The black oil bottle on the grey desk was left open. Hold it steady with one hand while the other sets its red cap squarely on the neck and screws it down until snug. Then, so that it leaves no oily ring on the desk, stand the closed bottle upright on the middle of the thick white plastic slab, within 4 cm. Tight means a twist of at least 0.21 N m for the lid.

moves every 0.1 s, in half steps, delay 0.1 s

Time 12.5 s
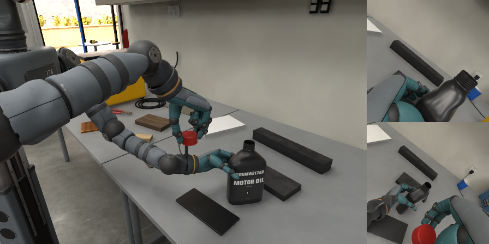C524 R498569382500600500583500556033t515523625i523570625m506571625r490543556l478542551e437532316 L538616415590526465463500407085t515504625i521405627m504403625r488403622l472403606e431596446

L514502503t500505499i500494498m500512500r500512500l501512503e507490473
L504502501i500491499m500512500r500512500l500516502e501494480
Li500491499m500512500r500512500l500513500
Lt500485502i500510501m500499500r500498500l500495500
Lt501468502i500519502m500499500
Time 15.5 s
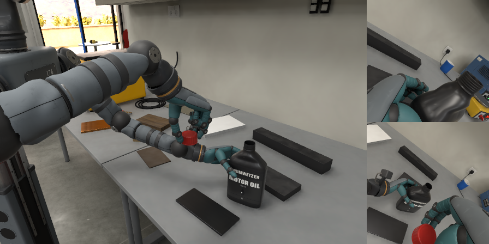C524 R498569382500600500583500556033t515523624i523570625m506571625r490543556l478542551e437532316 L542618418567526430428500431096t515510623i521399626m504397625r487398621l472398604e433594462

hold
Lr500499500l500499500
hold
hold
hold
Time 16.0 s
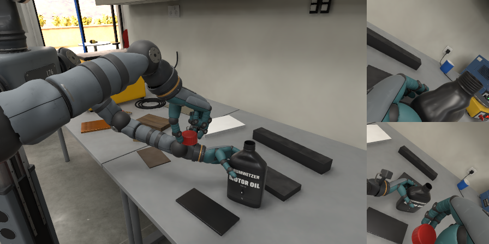C524 R498569382500600500583500556033t515523624i523570625m506571625r490543556l478542551e437532316 L542618418567526430428500431096t515510623i521400626m504396625r487395621l472397603e433594462

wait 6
Rt502513497 L496496499
hold
hold
hold
L498498500500496500500t500491501i500501499m500506500r500506500l500504502
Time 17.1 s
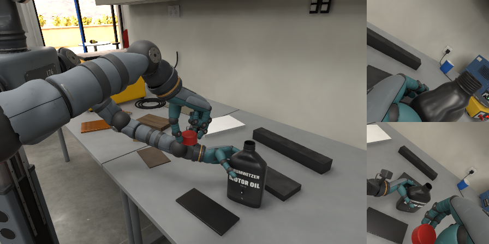C524 R498569382500600500583500556033t516523624i523570625m506571625r490543556l478542551e437532316 L542617417567526430428500431096t515510623i521400626m504396625r487395621l472397603e433594462

L498498500500492500500i500507499m500512500r500511500l501508504
L497498497500486500500m500512500r500512500l500508504
L497496495500480500500t500495500i500505498m500505500r500505500l500507503
L500496494500478500500t500495500i500500499m500503500r500504500l500503501
L499498496500478500500t500497500i500501500l500502501
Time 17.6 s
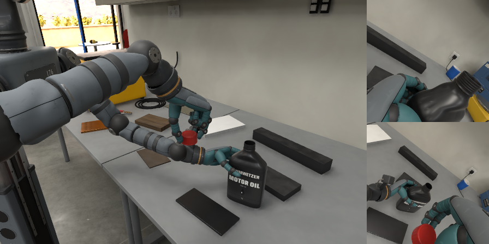C524 R498569382500600500583500556033t516523624i523570625m506571625r490543556l478542551e437532316 L542617417575526439437500422077t515500624i521408625m504408625r487407622l472407608e432595457

L499498498498484500500t500490501i500505501m500505500
L499498498498490500500t500497500i500503500m500501500
Rt500513497 L498498500500494500500t500501500i501500500
Lt500504499i500498499
Li500498500
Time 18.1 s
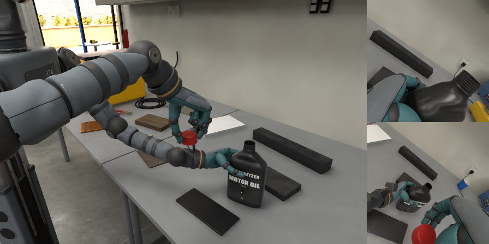C524 R498569382500600500583500556033t516523624i523570625m506571625r490543556l478542551e437532316 L543617416581526448446500416070t515495625i521411625m504410625r487409621l472408608e433595451

Lt500498500i500503500m500503500r500503500l500503501
Lt500492500i500509500m500509500r500509500l500508501
Lt500487500i500512500m500512500r500512500l500512501
Lt500488500i500512500m500512500r500512500l500512500
Lt500491500i500505500m500505500r500505500l500504500
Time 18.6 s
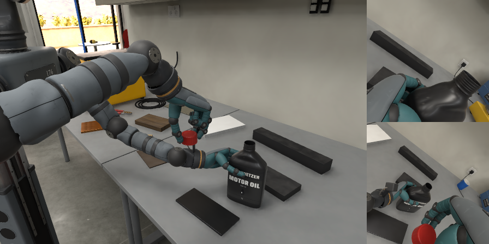C524 R498569382500600500583500556033t515523624i523570625m506571625r490543556l478542551e437532316 L543617416581526448446500416055t515489624i521419625m504419625r487419622l472418609e433595450

Lt500494500i500502500m500500499r500501500l500502500
Lt501480497i500507499m500502499r500502500
Lt502468493i499514497m500507498r500503500
Lt502467492i499517497m500509498r500504499
Lt502466492i499520497m500511498l501502500
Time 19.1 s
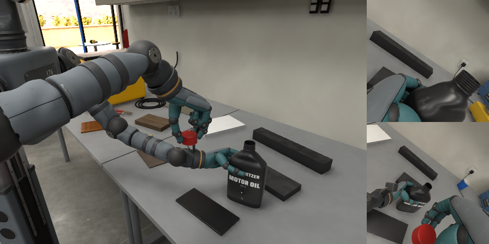C524 R498569382500600500583500556033t515523624i523570625m506571625r490543556l478542551e437532316 L543617416581526448446500416052t516486624i521420625m504419625r487420622l472421609e433595451

Li500520497m500512498r501505499
hold
Lm500511498l500502500
hold
L498494501
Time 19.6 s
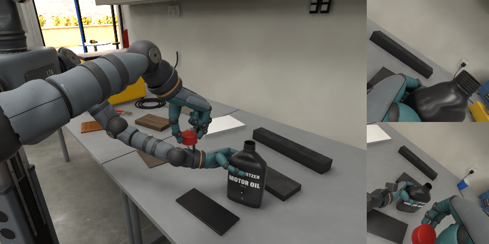C524 R498569382500600500583500556033t515523624i523570625m506571625r490543556l478542551e437532316 L543617416581526448446500416052t516487624i521420625m504420625r488421621l472422609e433595451

L498488501
L496472501
L492458500
L474456496500504500500e489508520
L451462490500508498500e474516531
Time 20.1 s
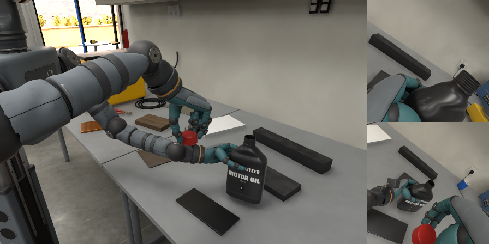C524 R498569382500600500583500556033t515523624i523570625m506571625r490543556l478542551e437532316 L542611416581526448446500416052t516487624i521420625m503420625r488421621l472422609e432596452

L426476483500512498500e455524532
L407490477500514500500e442526533
R492502508500498500500 L397496474498516500500e436522533
R486506515500494500500 L395498474499518498500e436518533
R477512525500488500500 L395498474499516498500t501466492m501510498r500504500l500502500e436514531
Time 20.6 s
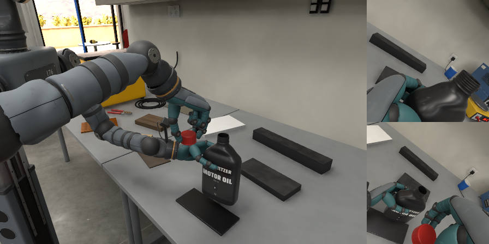C524 R497569383500600500582500557033t515523624i523570625m506571625r490543556l478542551e437532316 L518607410574526438436500423052t516487624i521420625m503420625r488421621l472422609e417602461

R470516536500484500500 L395498474500516500500e437508528
R465520541500482500500 L395498474500518500500e437504528
R463522542500482500500 L399500475499516498500e440502526
R465520543500482500500 L413510476499514498500
R467516539500482500500 L433518481498512500500
